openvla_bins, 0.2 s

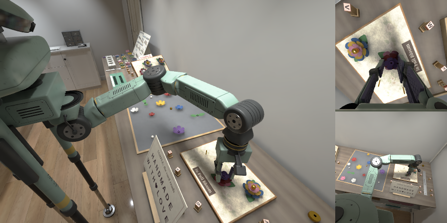R 193 210 521, 3 81 58, -100 -3 9, 33. Base. Camera 1406, -4 -81 -58

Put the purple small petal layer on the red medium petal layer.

128 130 129 128 128 128 69 128 128 128
